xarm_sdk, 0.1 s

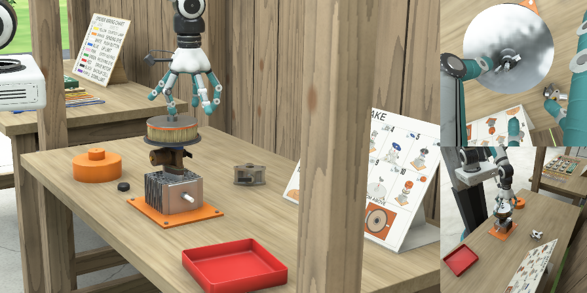R 519 -44 1010, 0 0 -100, 92 40 0, 93, tips 0 -55 146, 111 -36 131, 32 44 147, -32 44 147, -110 -35 132. Base. Camera 31 -1671 1395, 32 91 -28, 94 -33 0
arm.set_servo_cartesian([519.0, -44.0, 1010.0, -179.8, 0.1, 113.6])
arm.set_gripper_position(500)
arm.move_thumb(0.0, -54.9, 146.4)
arm.move_index(110.6, -35.9, 131.4)
arm.move_middle(31.8, 44.0, 146.5)
arm.move_ring(-31.8, 44.1, 146.6)
arm.move_little(-109.8, -35.3, 132.1)
base.move(0.0, 0.0, 0.0)

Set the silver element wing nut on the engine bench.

arm.set_servo_cartesian([511.4, -43.5, 1009.2, -179.8, 0.1, 113.4])
arm.set_gripper_position(455)
arm.move_thumb(0.0, -49.9, 146.4)
arm.move_index(112.5, -36.7, 129.4)
arm.move_middle(28.8, 40.0, 146.5)
arm.move_ring(-28.9, 40.1, 146.6)
arm.move_little(-113.2, -36.8, 128.4)
base.move(0.0, 0.2, 0.0)
